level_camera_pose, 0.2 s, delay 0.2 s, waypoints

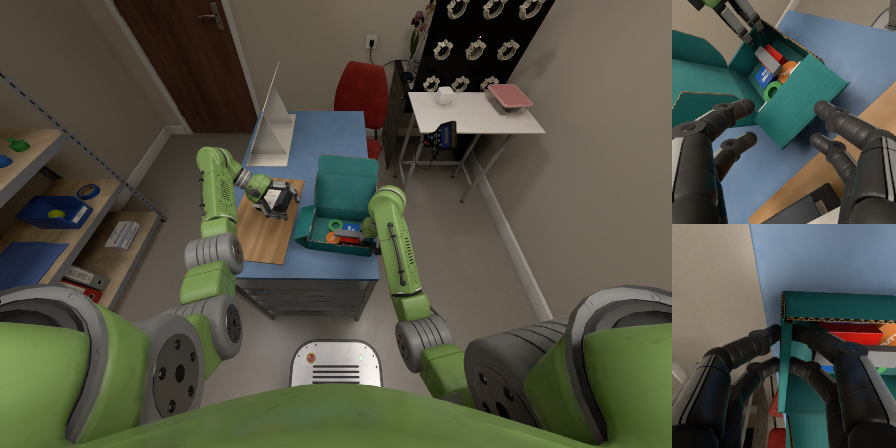R 126 676 372, 1 99 17, -100 0 7, 2, tips 19 -7 145, 18 11 146, -18 9 145, -18 -10 145. L -156 604 456, 76 62 -17, -60 58 -55, 55, tips 19 36 147, 18 -36 147, -18 -36 146, -18 36 147. Base. Head 0 57. Camera 1578, 0 84 54, 100 0 0
R531669343501599517400500507002t500500500i500500500m500500500r500500500 L461651364576562483440558445055t500500500i500500500m500500500r500500500 B500500500 E500500

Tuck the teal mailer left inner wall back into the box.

R531670343501599517400500507000t500531479i500457468m500460470r500541470 L462654360571568484430566473056i500499500 E498500
